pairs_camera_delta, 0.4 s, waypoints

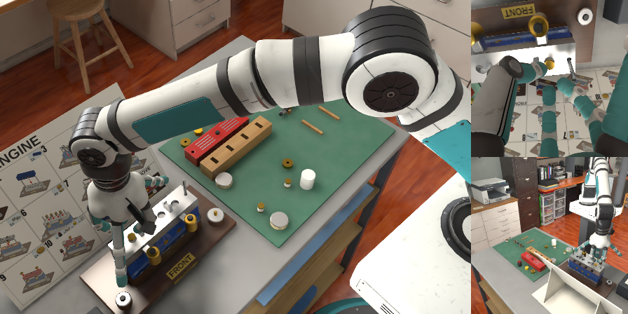R -203 128 871, -1 63 78, -97 -19 14, 20, tips 0 -18 147, 112 -37 129, 10 14 147, -11 14 147, -109 -35 133. Base. Camera 951, 1 -63 -78

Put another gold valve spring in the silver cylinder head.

position x=+29 y=-32 z=-11 rotation rx=+0.0 ry=+3.7 rz=+4.4 grip=+4 thumb thumb_x=+0 thumb_y=-1 thumb_z=+0 index index_x=+0 index_y=+0 index_z=+0 middle middle_x=+1 middle_y=+1 middle_z=+0 ring ring_x=+0 ring_y=+2 ring_z=+0 little little_x=-4 little_y=-1 little_z=-4
